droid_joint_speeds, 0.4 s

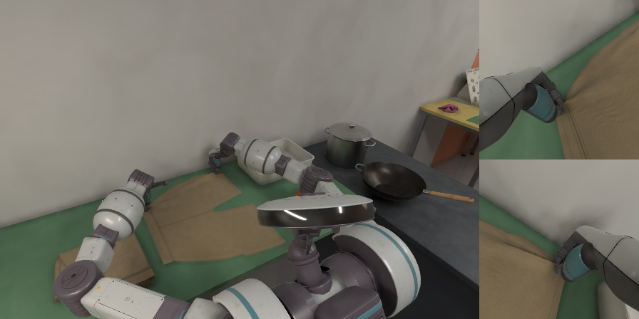R joints 116 28 -72 58 57 -63 31, 1057 -213 23, 1 -1 -100, 100 1 1, 0, tips 24 53 150, 30 72 154, 6 67 152. L joints 114 40 -75 83 55 -69 45, 951 205 22, -1 0 -100, -100 0 1, 0, tips 22 -50 152, 29 -72 154, 6 -69 154. Torso joints 270. Base. Camera -189 421 962, 72 -45 -53, -52 -86 3

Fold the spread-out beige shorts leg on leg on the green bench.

[0.01, 0.02, 0.01, 0.04, 0.00, -0.03, 0.01, 1.00, -0.001, 0.002, 0.000, 0.001, -0.002, -0.002, -0.002, -0.005, 0.001, 0.01, 0.01, 0.01, 0.02, 0.00, -0.01, 0.00, 1.00, 0.000, 0.000, 0.000, 0.000, 0.000, 0.000, 0.000, 0.000, 0.000, 0.000, 0.000, 0.000, 0.000]
